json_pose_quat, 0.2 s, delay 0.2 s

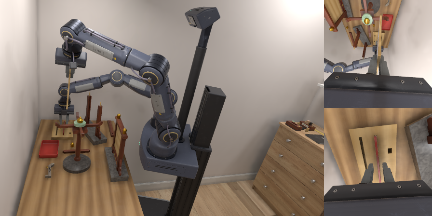R 673 -112 67, -1 0 -100, -94 -35 1, 23. L 525 211 502, 21 -46 -86, 93 36 3, 5. Base. Camera 169 1124 817, -6 -92 -39, -98 -2 20
{"right": {"position": [0.673, -0.112, 0.067], "rotation": [0.002, 0.822, -0.569, -0.006], "gripper": 0.023}, "left": {"position": [0.525, 0.211, 0.502], "rotation": [0.224, 0.551, 0.793, -0.134], "gripper": 0.005}, "base": [0.000, 0.000, 0.000]}

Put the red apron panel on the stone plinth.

{"right": {"position": [0.673, -0.112, 0.045]}, "left": {"gripper": 0.000}}
